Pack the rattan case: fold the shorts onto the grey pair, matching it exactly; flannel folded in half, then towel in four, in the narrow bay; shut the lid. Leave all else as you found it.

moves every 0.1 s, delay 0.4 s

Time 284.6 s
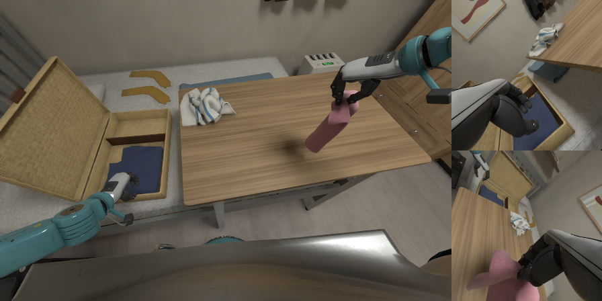C558 R575579334511598516419500558003t510530624i521546624m504549627e631533255 L418646297498598518509518402025t515473624i521433625m504434625e371571221 E495558

hold
hold
hold
hold
hold
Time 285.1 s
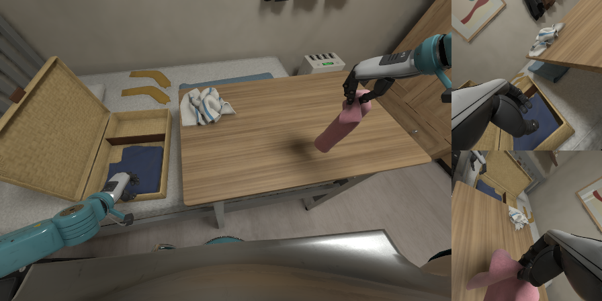C558 R582578334513598515421501561003t510530624i521546624m504549627e632535253 L418646297498598518509518402025t515473624i521433625m504434625e371571221 E495558

hold
hold
hold
hold
hold
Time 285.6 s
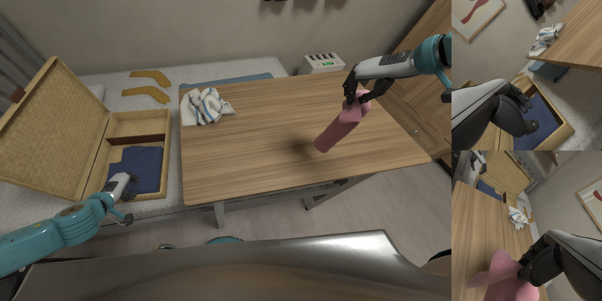C558 R582578334513598515421501561003t510530624i521546624m504549627e632535253 L418646297498598518509518402025t515473624i521433625m504434625e371571221 E495558

hold
hold
hold
hold
B501503504
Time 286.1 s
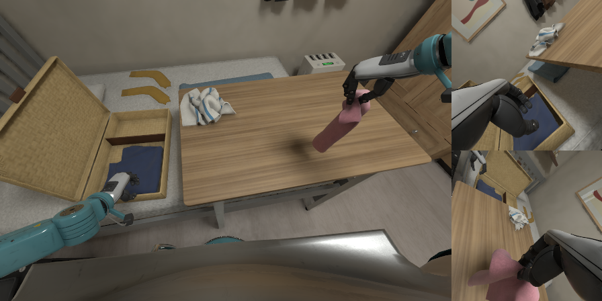C558 R582578334513598515421501561003t510530624i521546624m504549627e632535253 L418646297498598518509518402025t515473624i521433625m504434625e371571221 E495558

B502512516
B504526532
B505538548
L497502500500500499500 B505546559
B506550564
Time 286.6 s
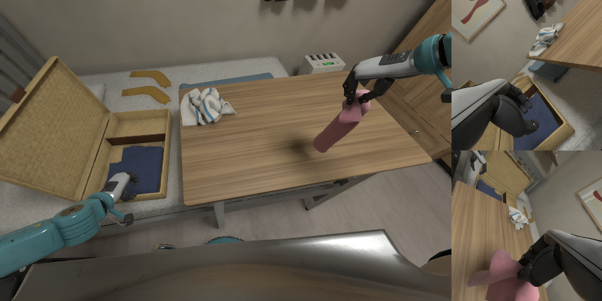C558 R582578334513598515421501561003t510530624i521546624m504549627e632535253 L418646297498598518509518402025t515473624i521433625m504434625e370571221 E495558

B506548562
B505541553
L501499500 B504531540
B502517523
B502506510
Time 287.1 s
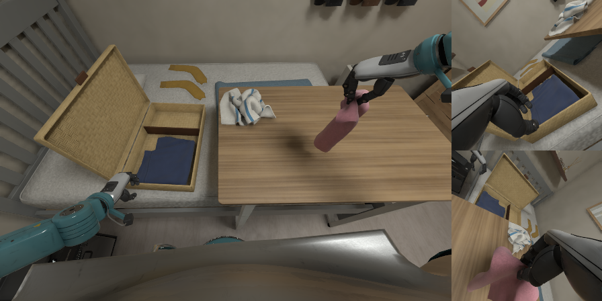C558 R582578334513598515421501561003t511530624i521546624m504549627e632534253 L418646297499598518509518402025t515473624i521433625m504434625e371571221 E495558

B506504511
B513511524
B521520540
B527527552
B532531562
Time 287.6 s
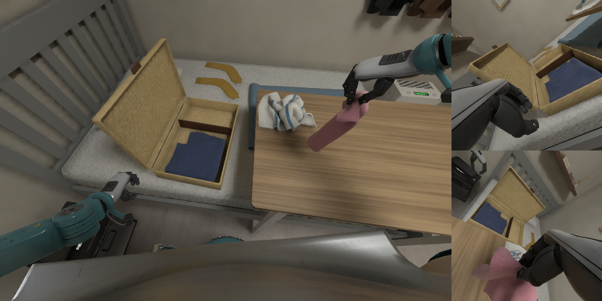C558 R582578334514598515421501561003t512530624i521546624m504549627e633534253 L418646297499598518509518402025t515473624i521433625m504434625e371571221 E495558

B535535568
B536537572
B536537573
B535536571
B533533566
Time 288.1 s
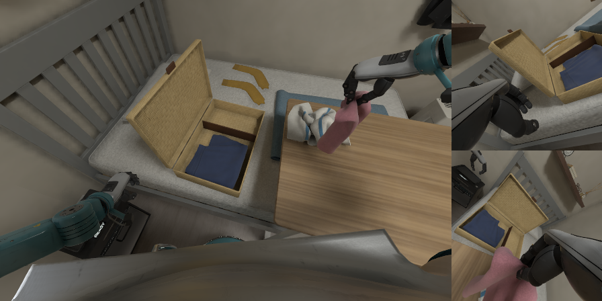C558 R582578334513598515421501561003t512530625i521547624m504549627e632534253 L418646297499598518509518402025t515473624i521433625m504434625e371571221 E495558

B529529557
B524523547
B518517535
B511510521
hold
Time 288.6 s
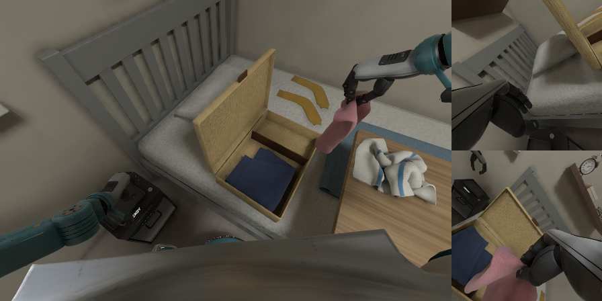C559 R582578334514598515421501561003t513530625i521547625m504549627e632534253 L418646297499598518509518402025t515473624i521433625m504434625e371571221 E495558

hold
hold
hold
Ri496476486
hold
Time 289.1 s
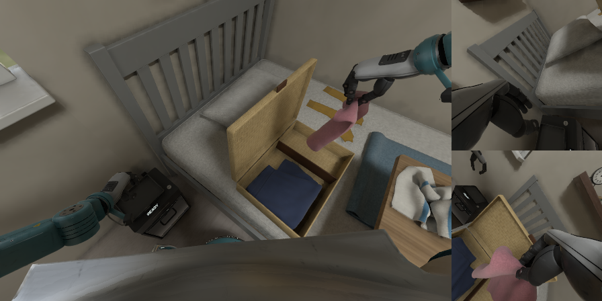C559 R582578334514598515421502561003t513530625i521547625m504549627e633534253 L418646297499598518509518402025t515473624i521433625m504434625e371571221 E495558

hold
hold
hold
E496499
E477495
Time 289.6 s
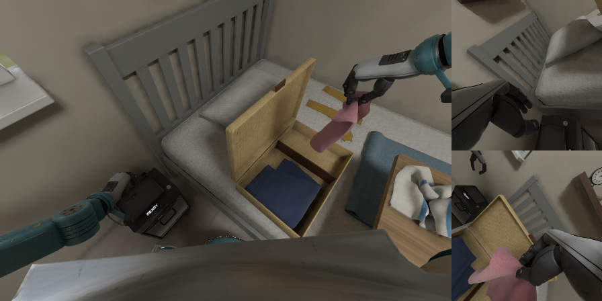C558 R582578334513598515421501561003t513530625i521547625m504549627e632534253 L418646297499598518509518402025t515473624i521433625m504434625e371571221 E495558

E445488
E413481
E392477
E390476
E407480
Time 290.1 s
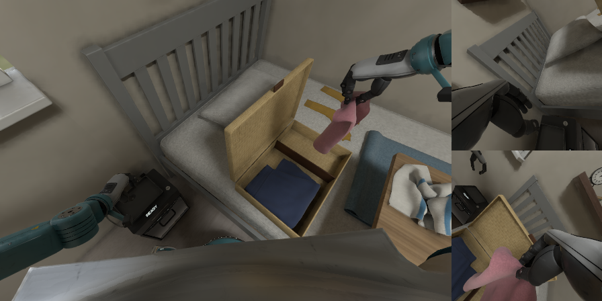C558 R579578336513598516420501559003t513530625i521547625m504549627e632535256 L417646295498598518511518402025t515473624i521433625m504434625e371571218 E494558

E440487
hold
hold
hold
hold
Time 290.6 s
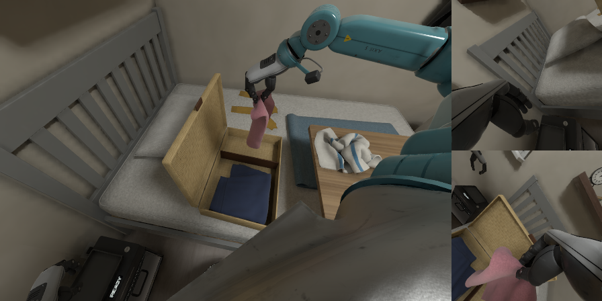C552 R517581361504598520401501512003t513530625i521547625m504549627e602537317 L395648245490598514558518420025t515473624i521433625m504434625e394573155 E464551

hold
hold
hold
hold
hold
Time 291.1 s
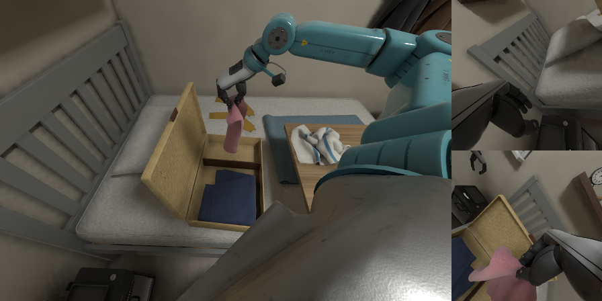C550 R503581361502598520400501502003t513530625i521547625m504549627e592537327 L394649234488598513566518427025t515473624i521433625m504434625e402574144 E458550

hold
hold
hold
hold
hold
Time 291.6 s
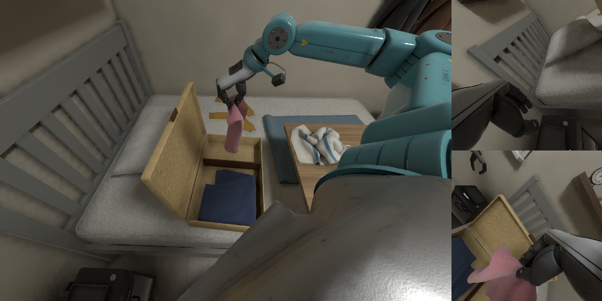C550 R503581361502598520400501502003t513530625i521547625m504549627e592537327 L394649234488598513566518427025t515473624i521433625m504434625e402574144 E458550

hold
hold
hold
hold
hold
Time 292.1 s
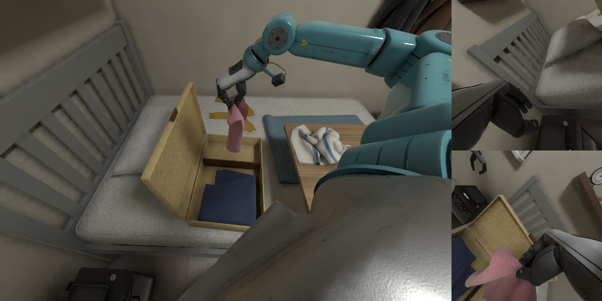C550 R503581361502598520400501502003t513530625i521547625m504549627e592537327 L394649234488598513566518427025t515473624i521433625m504434625e402574144 E458550

hold
hold
hold
hold
hold
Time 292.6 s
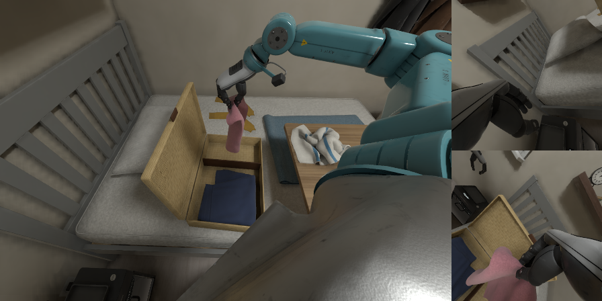C550 R503581361502598520400501502003t513530625i521547625m504549627e592537327 L394649234488598513566518427025t515473624i521433625m504434625e402574144 E458550

hold
hold
hold
hold
hold
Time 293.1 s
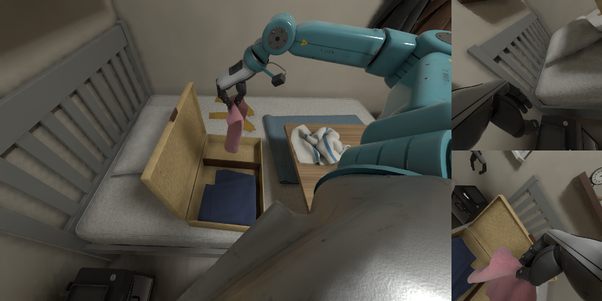C550 R503581361502598520400501502003t513530625i521547625m504549627e592537327 L394649234488598513566518427025t515473624i521433625m504434625e402574144 E458550

R502500503
R505500507
R509500511
R511499514499501500500
R513499518
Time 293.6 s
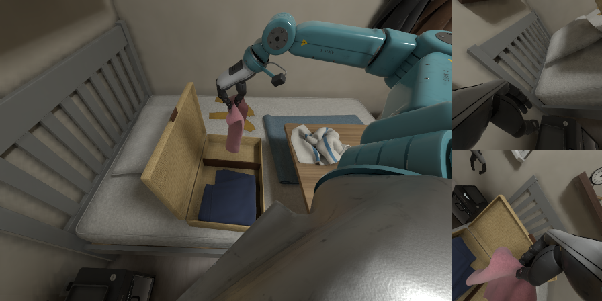C550 R503581361502598520400501502003t513530625i521547625m504549627e592537327 L394649234488598513566518427025t515473624i521433625m504434625e402574144 E458550

R515499520499501500500
R516500521499501500500
R516499521
R516499522500501500500
R516499522500502500500
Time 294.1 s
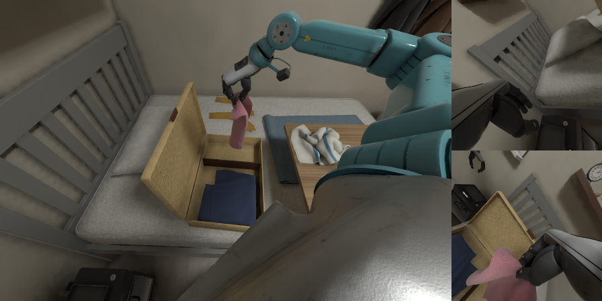C550 R507581368501598519400501503003t513530625i521547625m504549627e593538326 L394649234488598513566518427025t515473624i521433625m504434625e402574144 E458550

R516500521499501500500
R515499521499501500500
R515499521
R515499521500501500500
R516499521499501500500
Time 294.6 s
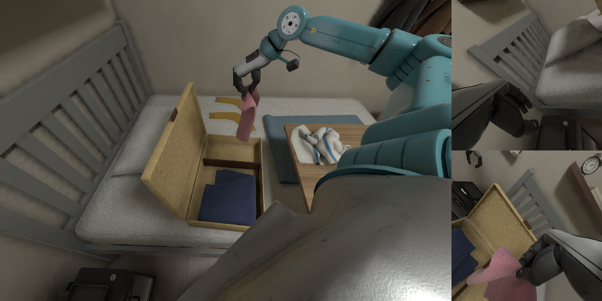C550 R516581379501598518400501505003t513530625i521547625m504549627e593539326 L394649234488598513566518427025t515473624i521433625m504434625e402574144 E458550

R516499521499501501500
R516499521499501500500
R516500522500501500500
R515499522500502500500
R515499521e487492506
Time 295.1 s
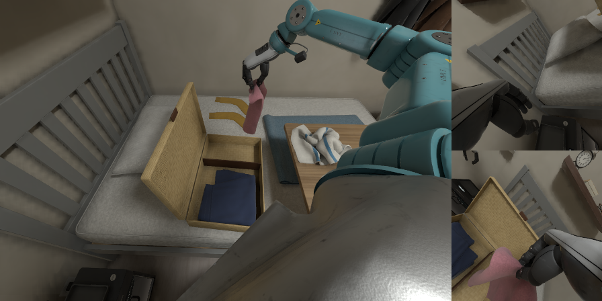C550 R524580390501599516400500506003t513530625i521547625m504549627e591537328 L394649234488598513566518427025t515473624i521433625m504434625e402574144 E458550

R514499519499501500500
R513499517
R510500512
R506500509500501500500
R503500504
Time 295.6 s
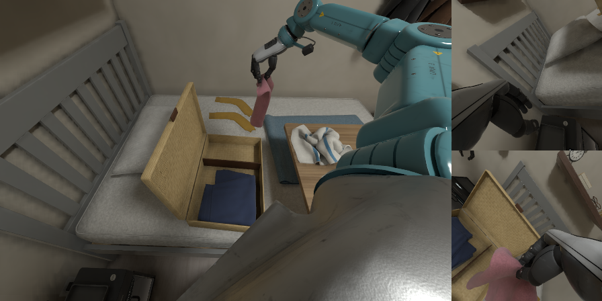C550 R532580401501599515400500509003t513530625i521547625m504549627e586535331 L394649234488598513566518427025t515473624i521433625m504434625e402574144 E458550

hold
hold
hold
hold
R501500500
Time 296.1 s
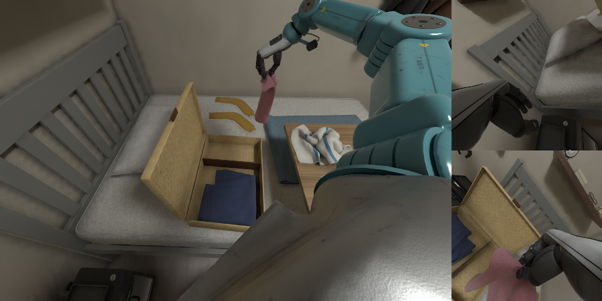C550 R536580406501599514401499510003t513530625i521547625m504549627e581533333 L394649234488598513566518427025t515473624i521433625m504434625e402574144 E458550

R502500500
hold
hold
hold
hold
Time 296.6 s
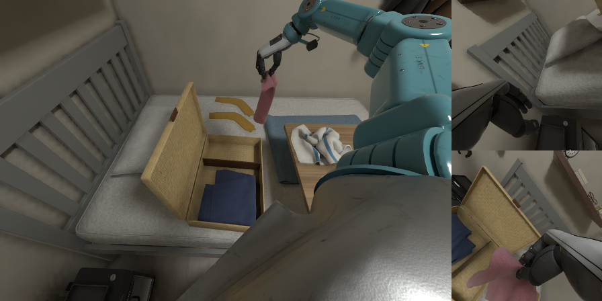C550 R536580406501599514401499510003t513530625i521547625m504549627e582533333 L394649234488598513566518427025t515473624i521433625m504434625e402574144 E458550

R500501500 L500501500
R499505500e499507501 L500505500e503507499
R499511501e500516502 L500511500e504514498
R500517501e500524502 L500517500e504520498
R500522501499500500500e501528502 L500521500e504523498
